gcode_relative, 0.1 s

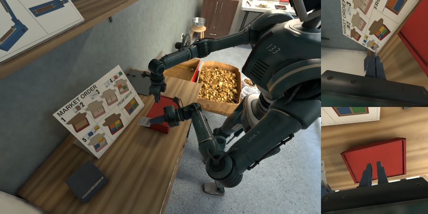R 533 30 144, 0 -1 -100, -14 -99 1, 14. L 522 188 147, 91 25 -32, -30 -10 -95, 0. Base. Camera 380 626 752, 15 -66 -74, -98 -22 -1

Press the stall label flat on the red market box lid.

T2 G91 G1 X-8.7 Y-26.8 Z-1.9 A0.0 B0.0 C0.8 S2.1
